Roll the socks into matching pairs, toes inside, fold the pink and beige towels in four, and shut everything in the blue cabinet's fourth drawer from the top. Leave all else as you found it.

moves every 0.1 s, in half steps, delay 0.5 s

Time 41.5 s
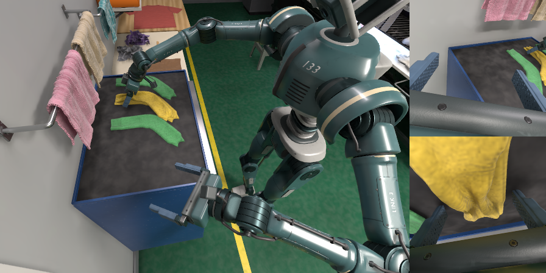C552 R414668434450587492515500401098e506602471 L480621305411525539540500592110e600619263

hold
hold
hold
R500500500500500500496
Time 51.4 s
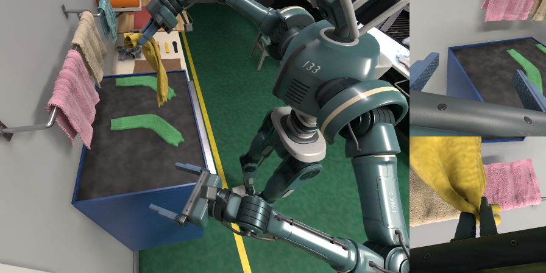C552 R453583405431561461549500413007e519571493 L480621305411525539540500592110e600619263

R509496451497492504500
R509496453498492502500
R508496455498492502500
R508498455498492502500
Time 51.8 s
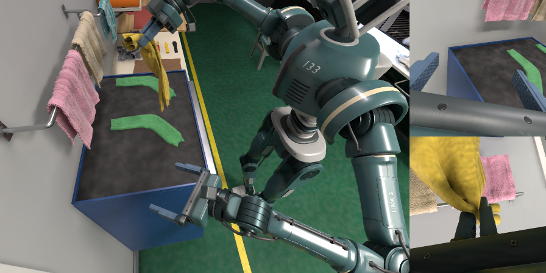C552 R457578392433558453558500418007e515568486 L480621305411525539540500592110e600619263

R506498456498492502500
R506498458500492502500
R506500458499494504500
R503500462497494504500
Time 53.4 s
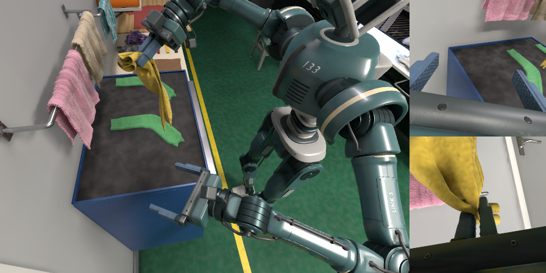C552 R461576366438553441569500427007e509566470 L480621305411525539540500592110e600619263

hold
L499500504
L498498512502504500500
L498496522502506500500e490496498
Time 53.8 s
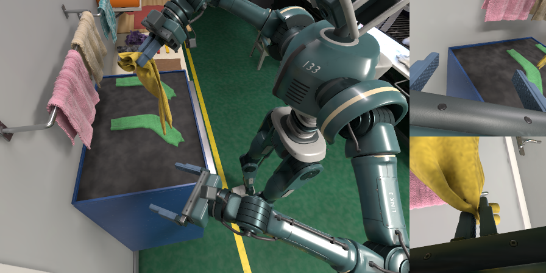C552 R461576366438553442569500427007e509566470 L480621305411525539540500592110e600619263

L496496532502508502500e486492497
L497496540504512503500e484492497
L497494546504514503500e480494498
L498494553504514503500e478492498
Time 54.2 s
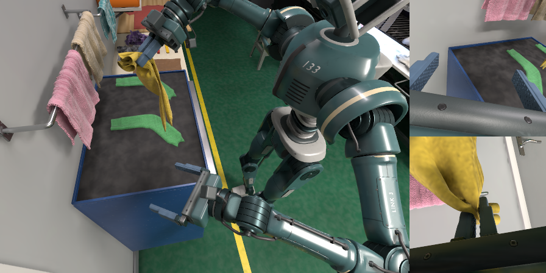C552 R461576366438553442569500427007e509566470 L480621306411525539540500592110e600619263

L499492559506516501500e474488497
L500492563506518501500e470486498
L502494565504518503500e467488500
L504494566504518503500e468482498
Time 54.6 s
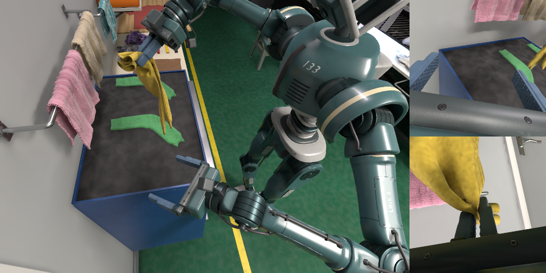C552 R461576366438553442569500427007e509566470 L479620312414523545546499589110e597619263

L506494564504518501500e466476498
L509496561502518500500e468474498
L510500557500516500500e468470498
L509502550498514498500e468464498
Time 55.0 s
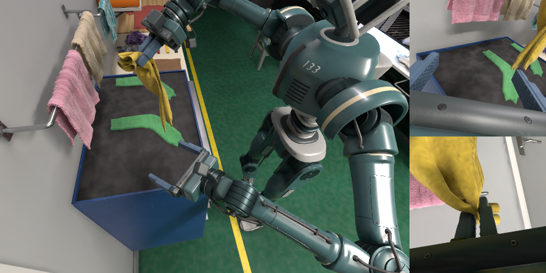C552 R461576366438553442569500427007e509566470 L479618325419520556556497583110e591616262

L510504543498512498500e472464499
L511506537498510498500e476464500
L509510528496508497500e478462500
L507512520494506497500e482458499
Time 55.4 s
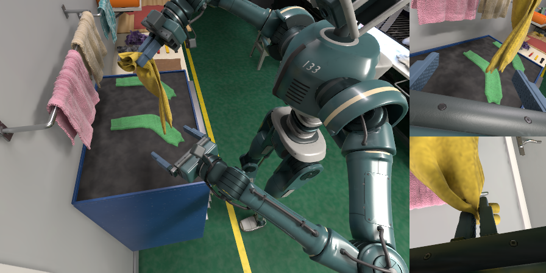C552 R461576366438553442569500427007e509566470 L481617339428518567567496574110e584611262

L506514511493504495500e484460501
L505516505493502495500e488458500
L502516498493500497500e490458500
L500514492493496497500e494464501
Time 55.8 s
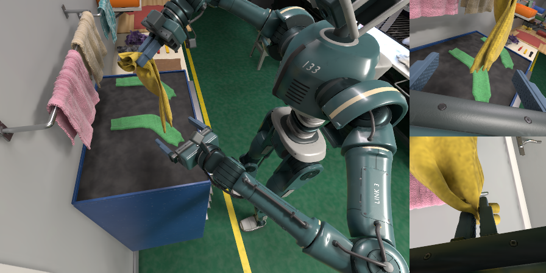C552 R461576366438553442569500427007e509566470 L482618348434519572573496568110e578604262

Re500500500 L500514488493496497500e498466500
L501514484494496497500e500466502
L497512481494494497500e500470500
L497510481494494499500e502474502
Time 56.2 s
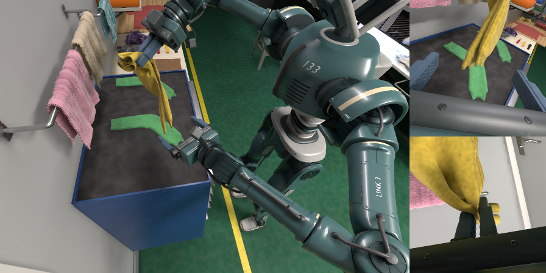C552 R461576366438553442569500427007e509566470 L484621352437524574576496565110e574595262

L499508484494496499500
L499504486496496499500
L498506489496498497500
L499504494498498498500
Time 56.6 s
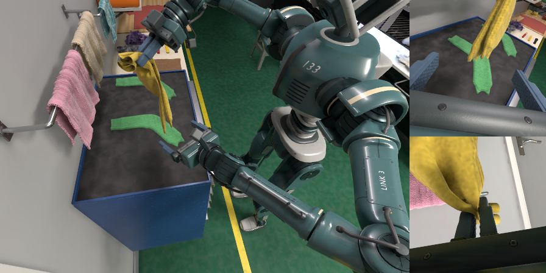C552 R461576366438553441569500427007e509566470 L484624349436530571574498568110e573587262

hold
L500500500
hold
hold
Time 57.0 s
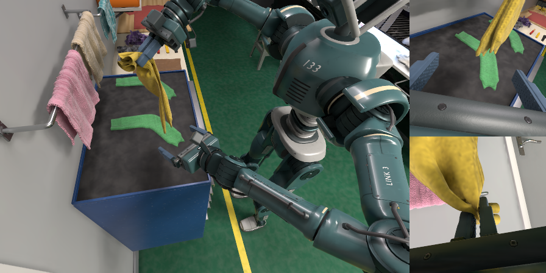C552 R461576366438553441569500427007e509565470 L484626345434533567571500570110e574582262

hold
L497500504
L493502513498502498500
L485504524497504493500
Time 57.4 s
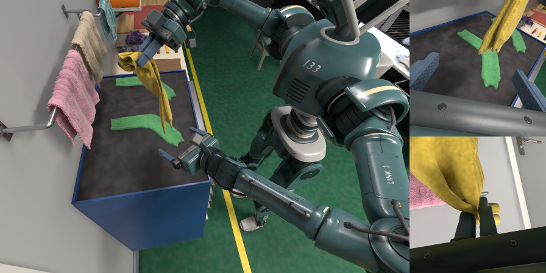C552 R461576366438553442569500427007e509565470 L484627345433534566571500571110e574581262

L479506539496506491500
L473508548494506489500
L470508553492506488500
L467508555490506490500
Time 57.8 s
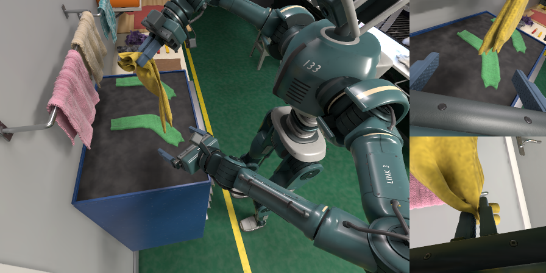C552 R461576366438553442569500427007e509565470 L483627345433534566571500571110e573581262

L468506551489504492500
L471504545489502492500
L477502536489500494500
L483500525491500496500
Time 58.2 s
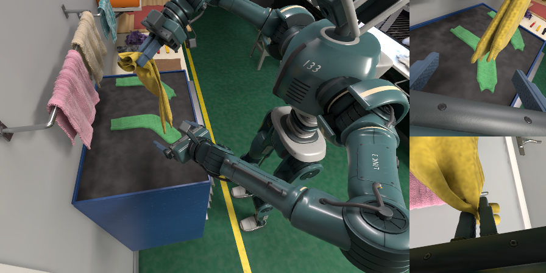C552 R461576366438553442569500427007e509565470 L478628354439542568574497568110e563575268

L489500514494500499500
L495500505
hold
hold
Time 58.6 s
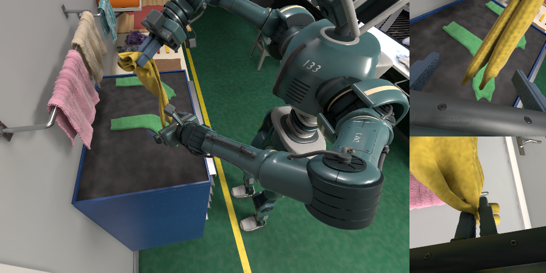C552 R461576366438553442569500427007e509565470 L472629364444551566575498566110e550565280

hold
L500500500500500500494
hold
hold
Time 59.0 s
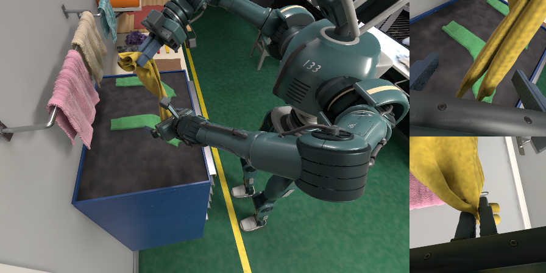C552 R461576366438553441569500427007e509565470 L470629367445554564575500566110e546560287

L500500500500500500494
hold
L500500500500500500494
hold
L500500500500500500494
hold
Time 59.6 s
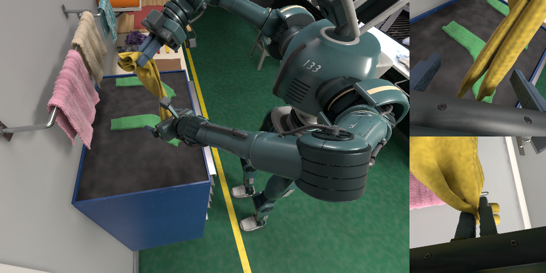C552 R461576366438553442569500427007e509565470 L470629367445554564575500566104e546560287

L500500500500500500494
hold
hold
L502500500500500500494
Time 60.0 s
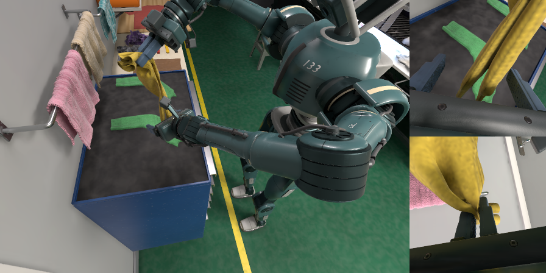C552 R461576366438553442569500427007e509565470 L470629367445554564575500566092e546560287

hold
L500500500500500500494
hold
L500500502500500500494
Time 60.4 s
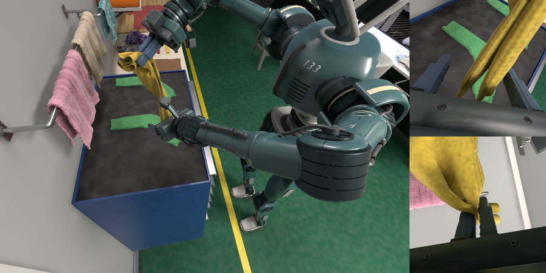C552 R461576366438553442569500427007e509565470 L470629367445554564575500566080e546560287

hold
L500500500500500500494
hold
L500500500500500500494
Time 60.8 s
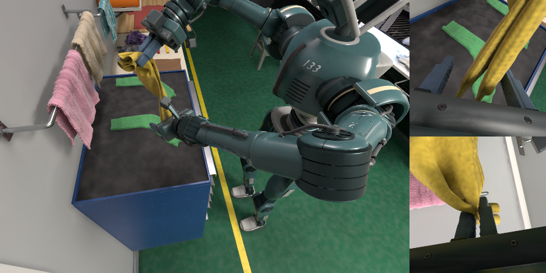C552 R461576366438553442569500427007e509565470 L470629367445554564575500566068e546560287

L500500500
L500500500500500500494
hold
L500500500500500500494
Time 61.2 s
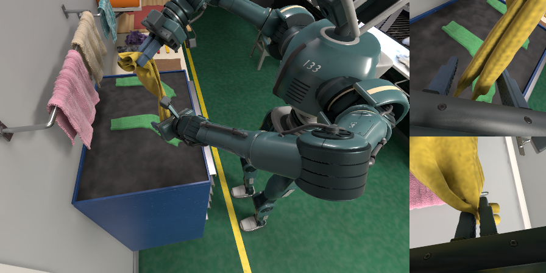C552 R461576366438553442569500427007e509565470 L470629367445554564575500566056e546560287

hold
L500500500500500500494
hold
L500500500500500500494
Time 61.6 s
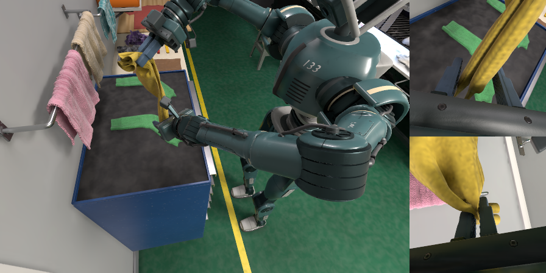C552 R461576366438553442569500427007e509565470 L470629367445554564575500566044e546560287

hold
L500500500500500500494
hold
L500500500500500500494
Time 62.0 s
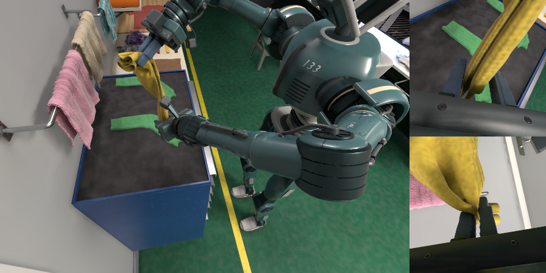C552 R461576366438553442569500427007e509565470 L470629367445554564575500566032e546560287

hold
L500500500500500500495
hold
L500500500500500500497
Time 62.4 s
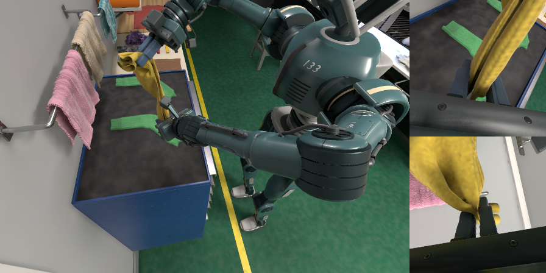C552 R461576366438553442569500427007e509565470 L470629367445554564575500566022e546560287

hold
L500500500500500500497
hold
hold
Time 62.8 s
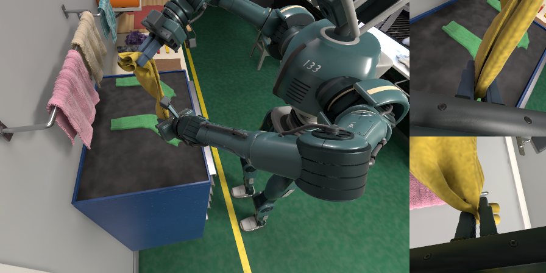C552 R461576366438553442569500427007e509565470 L470629367445554564575500566009e546560287

L500500500500502500504
hold
hold
hold
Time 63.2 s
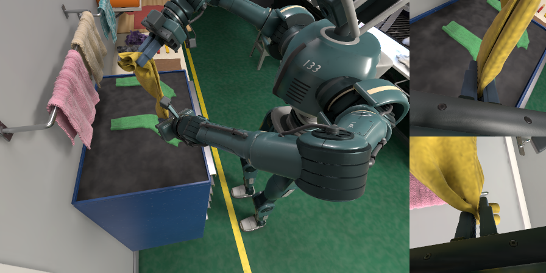C552 R461576366438553442569500427007e509565470 L470629367445554564575500566004e546560287

hold
hold
hold
R497500504497500495500 L500500500490508510500
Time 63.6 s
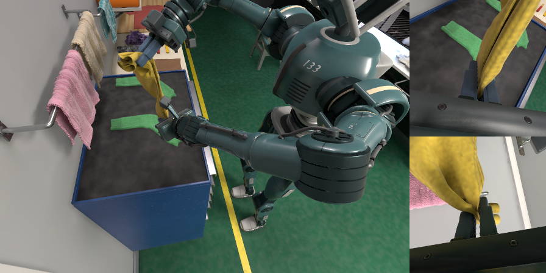C552 R461576366438553442569500427007e509565470 L470629367445554564576500565004e546561286

R497500507491500492500 L500500500482516521500
R496502509490500490500 L500500500479520525500
R498504510490500490500 L500500500479520523500
R499502508490500490500 L500500500480520523500
R498500510491500492500 L500500500479520525500
R496502509491502492500 L500500500479520525500
R496502509490502490500 L500500500479520525500
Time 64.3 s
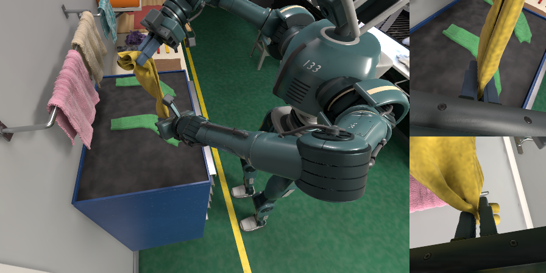C552 R460576367440553440568494427007e509566472 L470629367445554564580513559004e546560287

R496502509490500490500 L500502500479520525500
R496502509490500490500 L500502500480520523500
R498502510490500490500 L500500500480520523500
R498502510489502492500 L500498500479520525500
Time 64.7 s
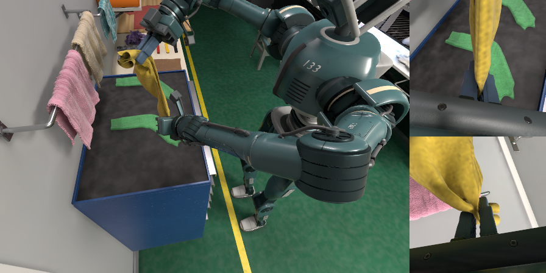C552 R460577369443552436568485428007e509569474 L470629367445554564583533544004e546560287

R496500509491502492500 L500500500479520525500
R497500507492500490500 L500500500477520524500
R497502507490500490500 L500500498479518523500
R498502510490502490500 L500500500480520523500
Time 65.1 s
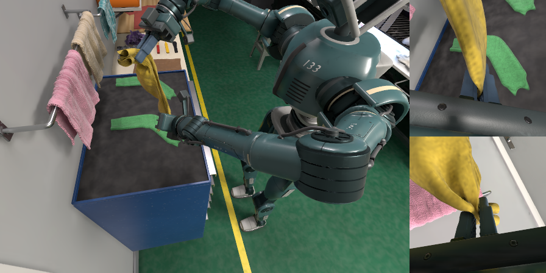C552 R459577371447551432565474429007e510571477 L470630367445554564580555522004e546561286

R498502512489502492500 L500502502479520525500
R496502509489500492500 L500502500479520525500
R496502509490500490500 L500500500480520523500
R496500509490502490500 L500500498479520523500
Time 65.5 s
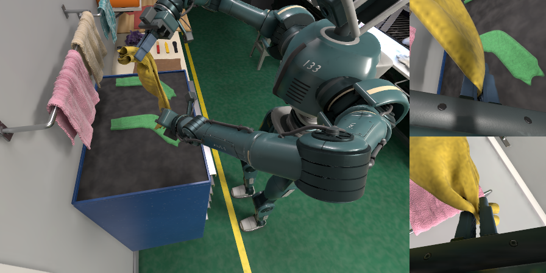C552 R459578373450550429563465431007e510574479 L470629367445554564570571500004e546560287

R499502508492502490500 L500500498479520525500
R499502508491500492500 L500500500480518523500
R497498507493500495500 L500500502487510514500e500502500
R497498504 Le503510494
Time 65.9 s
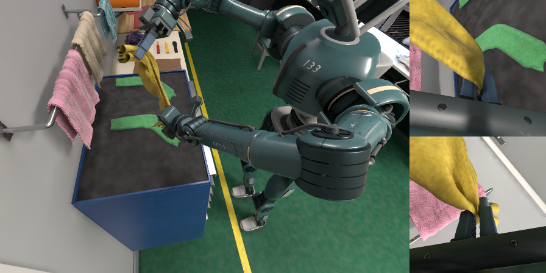C552 R458578375453548426559455433007e511576482 L470630367445554564555581479004e546560287

L500502498500500500500e503504496
Le500498500
L500500500
hold
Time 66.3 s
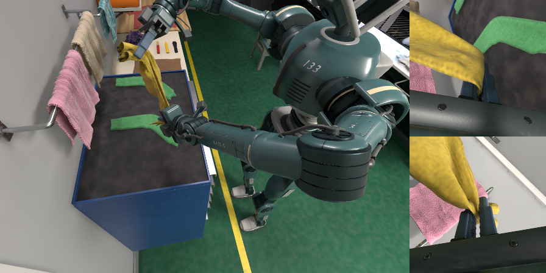C552 R457579377455546423556447436007e511579484 L470629367445554563536584460004e546560287

hold
Le501512492
hold
R502500498 L500500500495504505500
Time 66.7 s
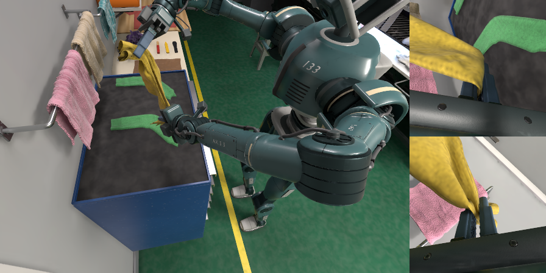C552 R457578377456545423555446436007e512579484 L470629367445554564536584460004e546561286

R505500497 L500500500487512514500e501510494
R507500495 L500500500482518521500e502518488
R509500494 L498502498481520523500e502520488
R509500494 L498500498479520525500e502520488
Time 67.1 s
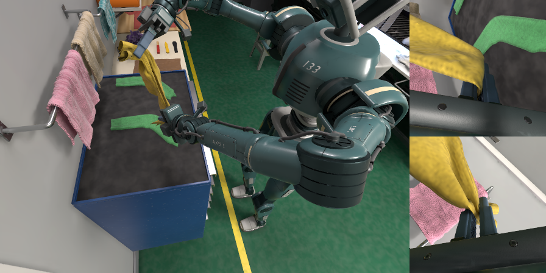C552 R457578377456545423555446436007e512579484 L470629367445554564536584460004e546562285

R507502495 L500500500479520525500e502522488
R507500495 L502500500479518523500e502520490
R507502493 L500502500479518523500e501518492
R509502494 L500502500480520523500e501518492
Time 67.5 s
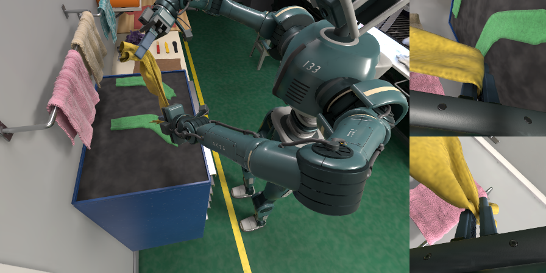C552 R458579376456545423555446436007e511579484 L470629367445554564522583449004e546565284

R509502494 L500500500481520523500e504518491
R507502493 L500500498480520523500
R507502493 L500500500480518523500e501510496
R509502494 L500500500480518523500e501518494
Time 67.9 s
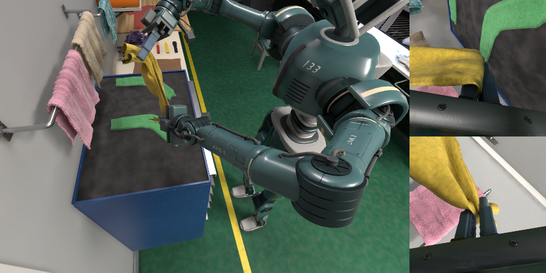C552 R460579375456545423555446436007e511579484 L470629367444554563499576435004e547569282

R509502494 L500502500479520523500
R509502494 L500500500481520523500
R509502494 L500500500480518523500
R509504494 L500500500479518523500
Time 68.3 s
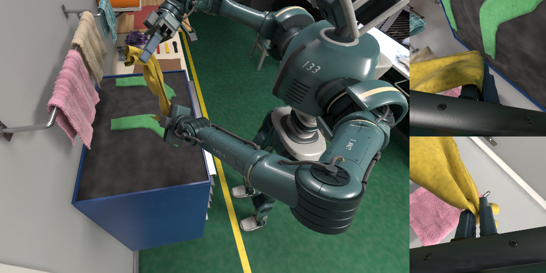C552 R462580373456545423555446436007e511579483 L469629367445554564476563426004e547572280

R507504493 L500500500480520523500
R507504493 L500500500480520523500
R507502493500500500500 L500500500480520523500
R509502494 L500500500480520523500e501510496
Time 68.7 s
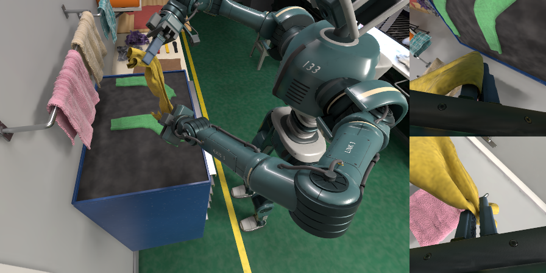C552 R464580372455545423555446436007e511579483 L469630367445554564456546423004e548574279

R509502494 L500502500480518523500
R507502493 L500502500480518523500
R507502493 L500500500480520523500
R507502493 L500500500479520525500
